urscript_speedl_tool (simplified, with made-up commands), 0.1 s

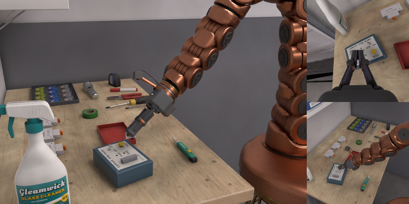R -53 356 725, -65 63 -42, -27 33 90, 4. Camera 472, 0 35 94, 100 -1 0

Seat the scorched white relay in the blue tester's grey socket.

speedl(in_tool([0.016, -0.094, 0.052, 0.02, 0.03, -1.22]), a=5)
rq_move(255)
